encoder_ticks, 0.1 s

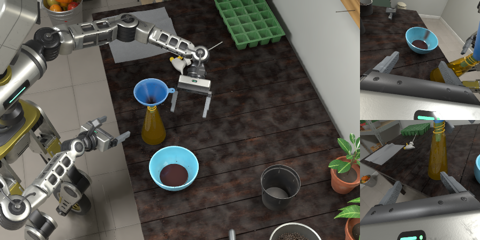R joints 69 17 -99 110 -153 22 -138, 330 184 117, 12 91 -40, 99 -13 1, 100. L joints 68 61 -74 56 -34 77 -91, 533 353 152, 26 -84 -48, -95 -31 4, 104. Torso joints 417. Camera 1106 -677 1638, -31 52 -79, 86 51 0
2834,2240,917,3305,312,2297,475,100,2822,2747,1208,2680,1661,2926,1018,104,417

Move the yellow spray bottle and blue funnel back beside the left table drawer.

2832,2240,917,3305,311,2296,474,100,2744,2818,1205,2730,1768,2965,898,104,417
